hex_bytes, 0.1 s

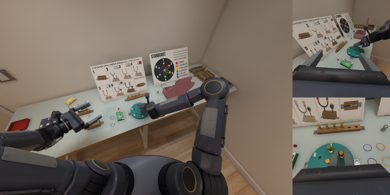R -22 630 482, -29 64 71, 93 0 38, 14. L -302 470 316, 59 24 78, 77 12 -62, 110. Base. Camera 673, 0 75 66, 100 0 0

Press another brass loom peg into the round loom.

82F7FA7E38027F87FBFFF7FF7FE804800800800000800800800
